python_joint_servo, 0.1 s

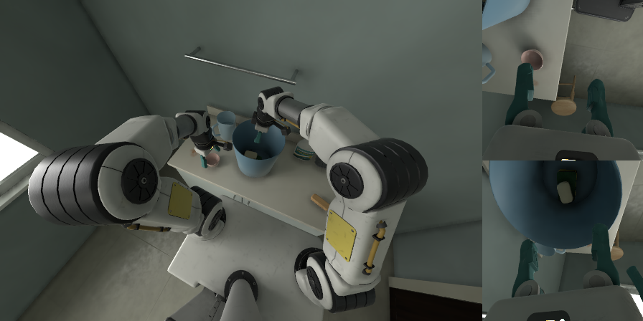R joints -33 24 10 90 -7 51 -51, 438 140 1107, 22 15 -96, -97 -9 -23, 72. L joints -5 -18 -30 144 -8 50 64, 270 281 1064, 4 -4 -100, -99 11 -5, 72. Torso joints 708. Camera 4 30 1595, 48 22 -85, 41 -91 0
right.servo_j([-0.579, 0.423, 0.167, 1.574, -0.124, 0.882, -0.892])
right.gripper.move(0.072)
left.servo_j([-0.080, -0.311, -0.528, 2.516, -0.132, 0.875, 1.118])
left.gripper.move(0.072)
torso.move(0.708)

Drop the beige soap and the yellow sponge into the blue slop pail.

finish()
